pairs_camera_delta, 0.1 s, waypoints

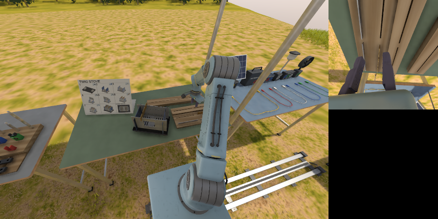R 221 -56 848, 1 70 71, -52 -60 60, 36. Base. Camera 742, 0 -69 -72

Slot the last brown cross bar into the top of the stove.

position x=+29 y=-2 z=+8 rotation rx=+0.1 ry=+2.8 rz=+2.9 | base forward=+0 left=-1 turn_left=+0.0
